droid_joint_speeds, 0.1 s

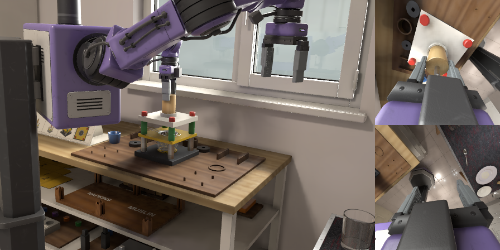R joints 161 65 35 99 -21 -123 66, 451 -400 419, 0 0 -100, 0 -100 0, 94. L joints 90 54 95 106 -51 -115 37, 495 217 258, 1 -1 -100, -79 -61 0, 53. Torso joints 821. Base. Camera -255 -1058 515, 54 81 -24, 84 -54 4

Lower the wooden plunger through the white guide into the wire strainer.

[-0.01, 0.04, 0.00, 0.04, -0.05, 0.03, 0.00, 0.00, -0.34, 0.02, 0.12, 0.03, -0.30, 0.14, -0.07, 0.54, 0.019, 0.000, 0.000, 0.00]
